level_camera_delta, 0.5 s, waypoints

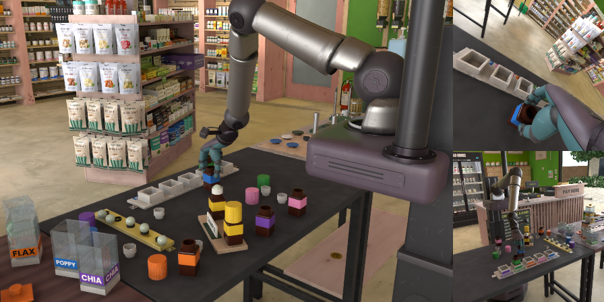R -50 507 1358, 0 100 0, -62 0 78, 36, tips 15 20 124, 24 71 126, 6 71 125, -10 40 61, -21 40 55. Base. Camera 582, 0 30 95, 100 0 0

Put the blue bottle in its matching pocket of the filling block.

R384458462501487500486t502522495i499489498m499490497r500501496l500500498 B500500500
